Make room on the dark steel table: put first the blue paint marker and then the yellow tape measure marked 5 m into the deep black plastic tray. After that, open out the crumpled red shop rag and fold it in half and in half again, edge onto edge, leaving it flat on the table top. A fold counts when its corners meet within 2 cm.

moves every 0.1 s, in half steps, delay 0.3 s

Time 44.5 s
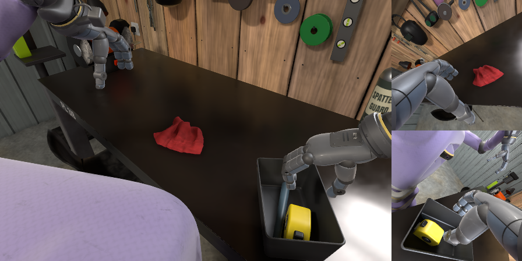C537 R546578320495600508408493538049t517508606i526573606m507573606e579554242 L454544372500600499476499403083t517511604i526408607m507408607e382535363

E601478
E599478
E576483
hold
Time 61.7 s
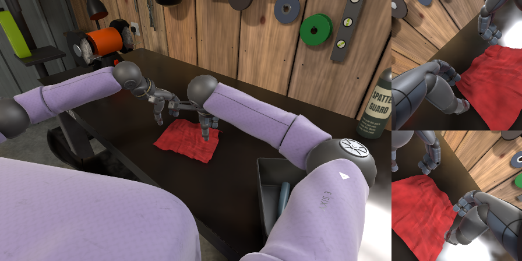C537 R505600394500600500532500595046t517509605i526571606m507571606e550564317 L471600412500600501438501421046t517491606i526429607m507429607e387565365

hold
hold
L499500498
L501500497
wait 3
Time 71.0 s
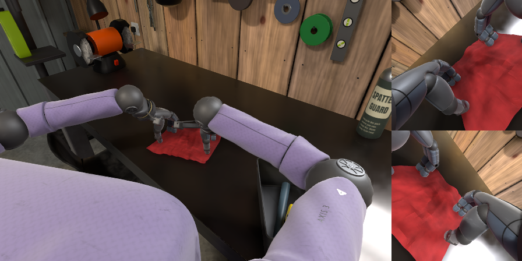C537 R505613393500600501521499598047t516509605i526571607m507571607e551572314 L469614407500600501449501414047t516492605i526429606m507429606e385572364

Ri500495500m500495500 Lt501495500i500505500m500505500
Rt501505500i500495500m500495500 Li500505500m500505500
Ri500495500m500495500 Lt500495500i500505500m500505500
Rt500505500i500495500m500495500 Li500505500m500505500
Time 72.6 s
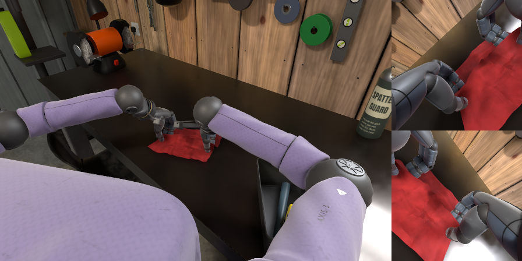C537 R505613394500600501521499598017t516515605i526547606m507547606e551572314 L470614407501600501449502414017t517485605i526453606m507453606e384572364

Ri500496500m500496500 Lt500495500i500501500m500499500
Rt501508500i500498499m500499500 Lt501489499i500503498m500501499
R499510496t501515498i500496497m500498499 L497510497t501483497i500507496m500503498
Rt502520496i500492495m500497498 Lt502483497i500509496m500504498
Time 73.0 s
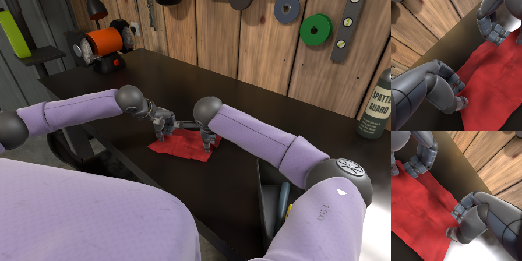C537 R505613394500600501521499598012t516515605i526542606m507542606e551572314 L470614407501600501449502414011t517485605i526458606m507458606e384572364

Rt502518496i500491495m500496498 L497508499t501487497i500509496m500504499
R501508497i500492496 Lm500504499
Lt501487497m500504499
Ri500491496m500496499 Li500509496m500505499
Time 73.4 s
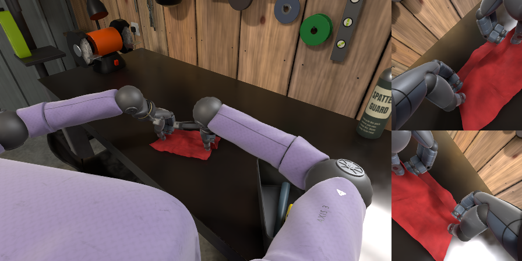C537 R504613393500600501521499598001t517523605i526540605m507540605e551573314 L469614407501600501449501414000t517476604i526460605m507460605e384572364

Rm500495499 Lt501486497
R501502496503500497500 L497502497504500499500m500505498
R499486490509500495500t501515496i500490495m500495498 L495486491509500497500t501485496
R495466487516500492500t501516496 L493468486516500492500
R495448485522500490500 L492450484522500490500t501485496
R497444486526500489500 L495444487524500490500
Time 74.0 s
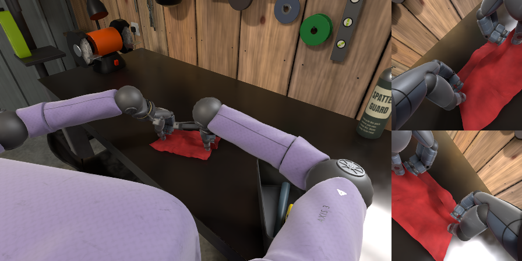C537 R504613393501600504521496598001t517523605i526539606m507539606e552573313 L469613407502600504448504414000t517476605i526461606m507461606e383572364

R505448496527500491500 L503446497526500489500
R514456510527500491500t501516496 L512452511527500491500t501485496
R524464526528500488500 L524462526527500491500
R527474531526500489500e507494496 L527474531524500490500e522498501
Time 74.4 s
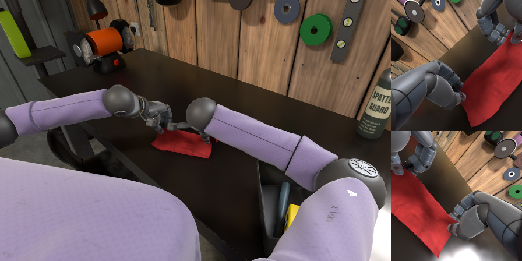C537 R504603391508598519520479596001t517523605i526540606m507540606e554571312 L469603405508598519449521416000t517476605i526461606m507461606e379571365

R524482528518500492500t501516495 L524482528520498491500e519498500
R517486518513500495500 L517486518513500495500
R506492506 L506492506506500498500
L500498500
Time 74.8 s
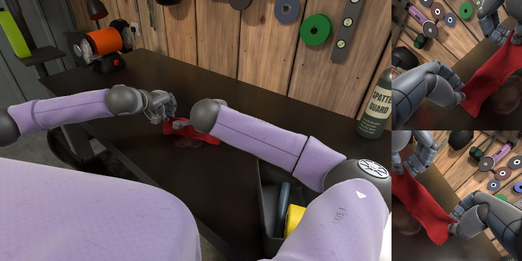C537 R510596398515591539518459590001t517524605i526540606m507540606e557569310 L475596412515591538452541422000t517475605i526461606m507461606e381570365

hold
hold
hold
hold
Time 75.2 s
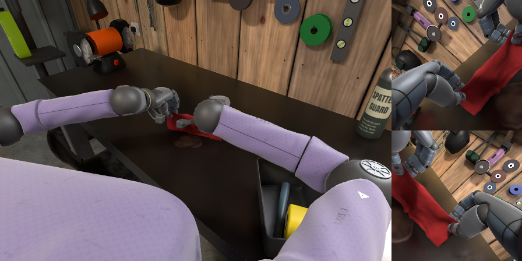C537 R511595399516590541517456588001t517524605i526540606m507540606e557569310 L476595413516590540453543423000t517475605i526461606m507461606e382570365

hold
hold
hold
hold
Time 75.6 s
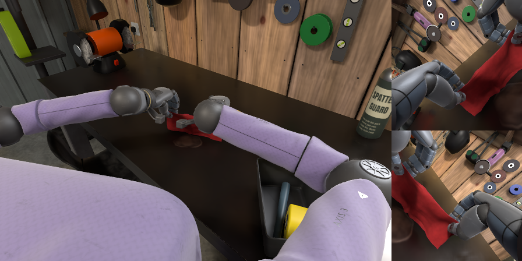C537 R511595399516590541517456588001t517524605i526540606m507540606e557569310 L476595413516590540452543423000t517475605i526461606m507461606e382570365

hold
hold
Re499480504
Re502460506
Re500450506
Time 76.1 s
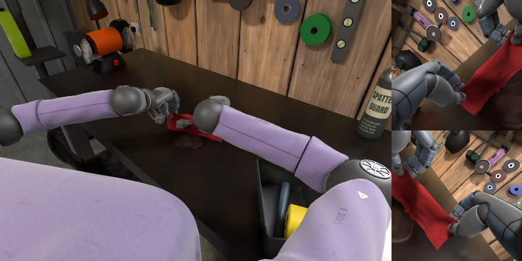C537 R511595399516590541517456588001t517524605i526540606m507540606e557569310 L476595413516590540452543423000t517475605i526461606m507461606e382570365

Re498450507
Re494448508
Re494448506
Re490450508
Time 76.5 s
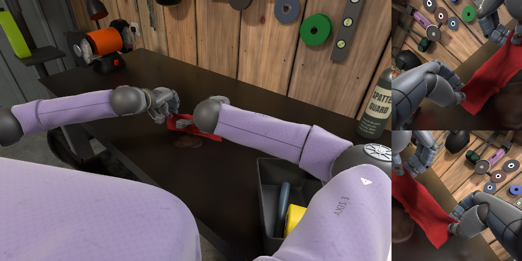C537 R511595399516590541517456588001t517524605i526540606m507540606e558562310 L476595413516590540452543423000t517475605i526461606m507461606e382570365

R499498496499500498500e489452506
Re484450508
Re483448506
Re481454506
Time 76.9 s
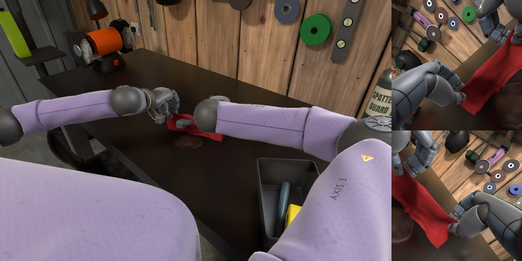C537 R511595399516590541517456588001t517524605i526540606m507540606e557551311 L476595413516590540452543423000t517475605i526461606m507461606e382570365

hold
hold
R499498498
hold
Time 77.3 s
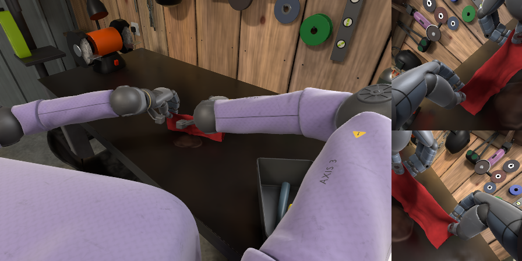C537 R511595399516590541517456588001t517524605i526540606m507540606e553539312 L476595413516590540452543423000t517475605i526461606m507461606e382570365

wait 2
R495508487513500495500 L494506487513500495500
R494516475524500490500 L488516477527500491500
R489522468530500488500 L484524472532500487500
R488520466532500487500e499538509 L483522470532500487500
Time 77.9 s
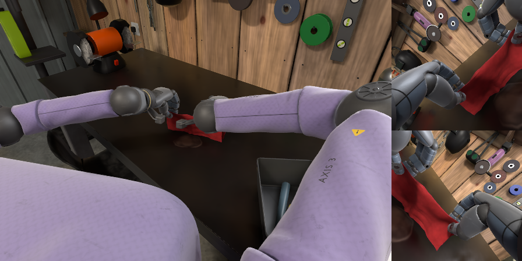C537 R511595399516590541517457588001t517524605i526540606m507540606e553539312 L476595413516590540452543423000t517475605i526461606m507461606e382570365

R486522458523500492500e498530507 L480522460522500490500
R481522451511500496500e499522504 L479522452511500496500
R481524450498500501500e499516503 L479522450500500500500
R483526449489500504500e500510500 L479524452491500503500
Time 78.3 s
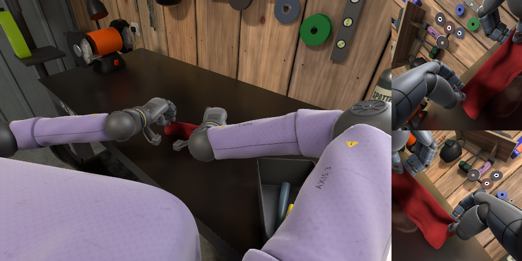C537 R509600393523577560512437576001t517524605i526540606m507540606e554548313 L473600407524577560457564436000t517475605i526461606m507461606e375582362

R484526453483500506500 L480526454484500508500
R483526457479500507500 L481526458478500510500
R485524463479502507500 L484524465480500509500
R490518470483500506500 L486520471484500508500
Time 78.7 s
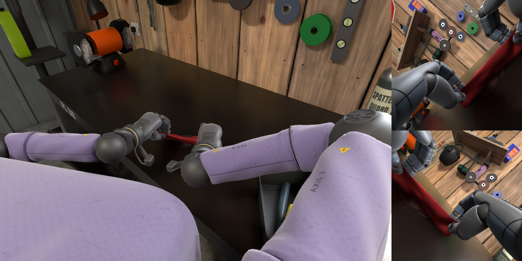C537 R505605384523577559513437577001t517524605i526540606m507540606e554550313 L469605398525577559457563436000t517475605i526461606m507461606e372585360

R494508483491500503500 L492510482
hold
hold
R501498497
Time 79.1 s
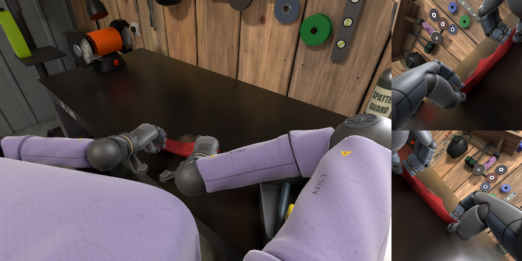C537 R502611375518586547516450585001t517524605i526540606m507540606e555551313 L466611389519586547454550427000t517475605i526461606m507461606e370586359

Rt501516496 L498498501498500501500
R501498497494500502500t501511497i500498497m500501499 L498496501494500502500t500490497i500502497m500498499
R499496498489500504500t500502499i500512500m500510500e501486497 L497496499489500506500t500499499i500488500m500490500e505484509
R499494498483500506500t500495500i500519500m500519500 L497494499484500508500t499506500i500479500m500480501
R499494496477500508500t500492501i500517500 L497492497478500510500t499509501i500481500m500484500
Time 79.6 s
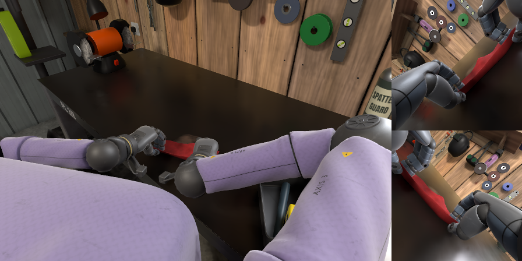C537 R502611375518587547516451585001t517524605i526540606m507540606e555551313 L466611389519586546454550427000t517475605i526461606m507461606e370586359

R497492492474500511500i500513500m500512500 L497492491473500509500t499508501i500487500m500488500
R494494487474500511500m500506500e506478492 L497496486472500512500t500503501m500494500
R493496486472500512500t500499500e504478492 L497496486472500512500
R493498486472500512500i500501500e501482496 L495498485472500510500m500499500
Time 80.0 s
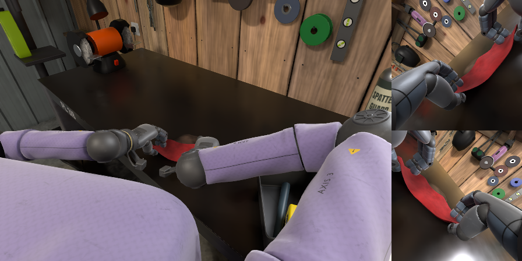C537 R502611374514592535519462591019t517522605i526556606m507556606e556548312 L465611388514592536452538421019t517478605i526444607m507444607e371583361

R493502486474500511500 L492502484473500509500
R494504487478500510500 L493506486478500510500
R494504489481500506500 L497502491482500508500
R497506491485500505500 L497504492487500505500
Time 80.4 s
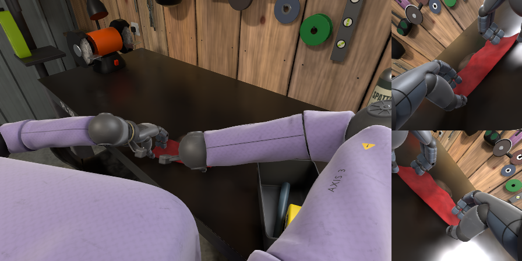C537 R500611371506599516521483596028t517519606i526562606m507562606e557544310 L464611385507599516450517415028t516482606i526438607m507438607e374579362

L498502494492500503500
hold
hold
hold
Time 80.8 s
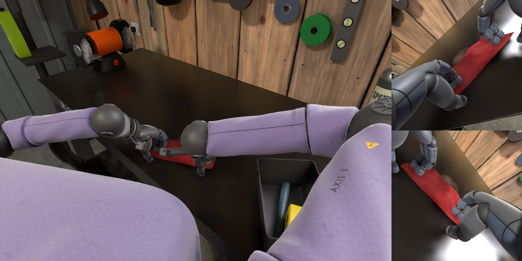C537 R499613368500600500522500598028t517518606i526562606m507562606e557543310 L463613383501600501449501414028t517481606i526438606m507438606e375579363

R499480498500486500500 L499488498500514500500t500511500i500489500m500488500
R499460498500474500500 L499476498502526499500m500486500e484480503
R502450499500470500500 L499466498502532499500m500489500
R506452500500468500500 L497466499500534500500m500496500
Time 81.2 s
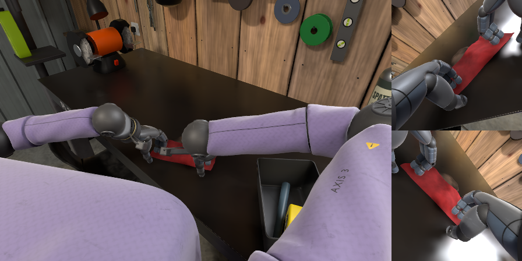C537 R499612368500600500520500598028t517518606i526562606m507562606e557543310 L463613382500600500448500415028t517482606i526438606m507438606e375579363

R516462505500466500500 L500470500499536498500m500499500
R527470510499466498500e520486472 L504472501499536498500m500501500
R536478513499466498500e518490473 L507474502500534500500e499492503
R543484515500466500500e518498473 L510476503502534499500e506486504
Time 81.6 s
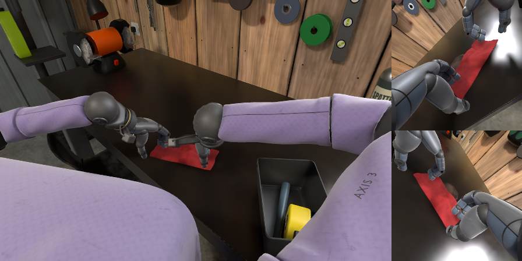C537 R500603369500600500497500600028t517518606i526562606m507562606e561539304 L463607382500600500429500430050t516492606i526427607m507427607e372574364

R548488517498466501500 L514482504502536499500
R546486518500466500500 L519484506500536500500
R539488514502470499500 L522490507500536500500
R531490511502476499500 L524490509502534499500
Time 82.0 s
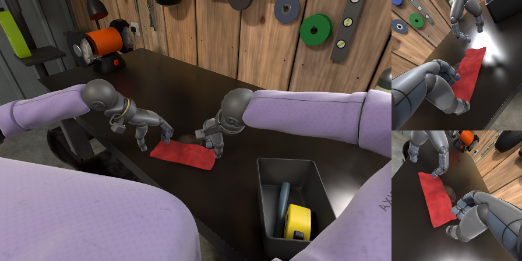C537 R510599373500600499469501595028t517518606i526562606m507562606e566537296 L466601384501600501411501454050t516492606i526427607m507427607e371571364

R516494505500486500500 L524492509502534499500
R504498501499494498500 L527492510500536500500
R499498498 L527492510500536500500
L527494510502536499500
